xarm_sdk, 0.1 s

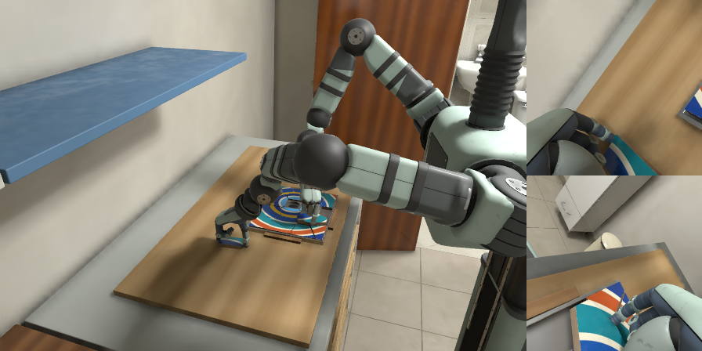R 375 -142 43, 3 -6 -100, -13 99 -6, 27, tips 13 12 104, 12 65 105, 6 38 53, -9 36 47. L 571 -25 28, 0 0 -100, -97 25 0, 43, tips 12 -1 105, 12 -77 106, 5 -36 62, -8 -34 55. Base. Camera 370 782 639, 13 -88 -46, -99 -15 0
right.set_servo_cartesian([374.7, -142.0, 42.5, -176.6, 1.4, -172.2])
right.set_gripper_position(281)
right.move_thumb(12.8, 12.1, 104.5)
right.move_index(12.3, 65.1, 105.1)
right.move_middle(5.6, 37.5, 52.7)
right.move_ring(-8.7, 36.2, 46.9)
left.set_servo_cartesian([571.2, -25.0, 28.4, 180.0, -0.1, -104.6])
left.set_gripper_position(453)
left.move_thumb(12.4, -1.2, 105.0)
left.move_index(12.4, -77.0, 105.6)
left.move_middle(5.5, -36.4, 62.4)
left.move_ring(-8.2, -33.7, 55.2)
base.move(0.0, 0.0, 0.0)

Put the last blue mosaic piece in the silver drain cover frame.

right.set_servo_cartesian([372.7, -139.5, 42.9, -177.6, 0.9, -172.2])
right.set_gripper_position(126)
right.move_thumb(14.0, 27.1, 101.6)
right.move_index(14.1, 49.9, 102.4)
right.move_middle(5.6, 37.0, 53.3)
right.move_ring(-8.7, 36.3, 47.0)
left.set_servo_cartesian([570.9, -25.1, 28.8, 180.0, -0.1, -104.7])
left.set_gripper_position(282)
left.move_thumb(12.4, -3.2, 105.0)
left.move_index(12.3, -73.0, 105.6)
left.move_middle(5.5, -36.4, 61.4)
left.move_ring(-8.2, -33.6, 55.2)
base.move(0.0, 0.1, 0.0)
